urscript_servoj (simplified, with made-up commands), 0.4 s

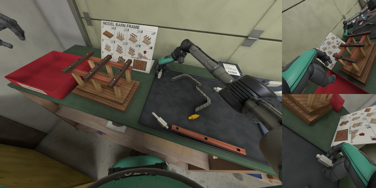R joints 71 30 -53 52 88 -71 -57, 648 -199 27, 1 0 -100, 41 91 0, 34, tips 15 22 124, 24 71 125, 6 71 125, -10 40 66, -21 39 60. L joints 106 71 -79 61 137 -85 -64, 537 420 301, 17 -31 -93, -46 81 -36, 36, tips 15 -21 124, 23 -73 126, 6 -73 126, -10 -41 66, -22 -39 59. Torso joints 243. Base. Camera 135 -7 449, 62 -6 -78, -9 -100 1
right: servoj([1.2402, 0.5286, -0.9177, 0.8994, 1.5414, -1.2357, -1.0031])
right: rq_move(165)
right: set_thumb([0.015, 0.022, 0.124])
right: set_index([0.024, 0.071, 0.125])
right: set_middle([0.006, 0.071, 0.125])
right: set_ring([-0.010, 0.040, 0.066])
right: set_little([-0.021, 0.039, 0.060])
left: servoj([1.8510, 1.2362, -1.3773, 1.0677, 2.3833, -1.4806, -1.1155])
left: rq_move(158)
left: set_thumb([0.015, -0.021, 0.124])
left: set_index([0.023, -0.073, 0.126])
left: set_middle([0.006, -0.073, 0.126])
left: set_ring([-0.010, -0.041, 0.066])
left: set_little([-0.022, -0.039, 0.059])
set_torso([0.243])
set_base([0.000, 0.000, 0.0000])

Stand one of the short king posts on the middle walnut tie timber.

right: servoj([1.2325, 0.5233, -0.9168, 0.8908, 1.5408, -1.2291, -1.0120])
right: rq_move(166)
right: set_thumb([0.015, 0.023, 0.124])
right: set_index([0.024, 0.070, 0.125])
left: servoj([1.8513, 1.2368, -1.3773, 1.0697, 2.3827, -1.4799, -1.1144])
left: rq_move(157)
left: set_thumb([0.014, -0.022, 0.124])
left: set_little([-0.021, -0.039, 0.059])
set_base([0.000, 0.000, -0.0003])
